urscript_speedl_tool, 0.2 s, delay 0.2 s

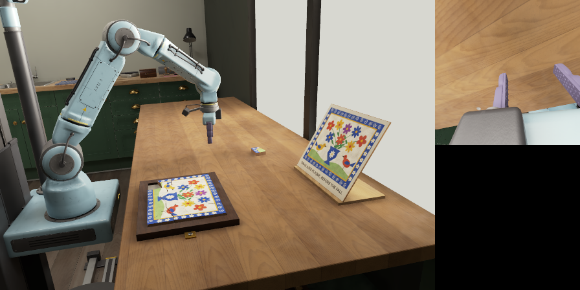R -42 324 1153, 0 100 0, -2 0 -100, 70. Base. Camera 397, -2 30 95, 100 5 0

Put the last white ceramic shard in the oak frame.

speedl(in_tool([0.254, 0.028, 0.005, -0.01, 0.03, -0.37]), a=5)
rq_move(6)
set_base([0.000, 0.000, 0.00])
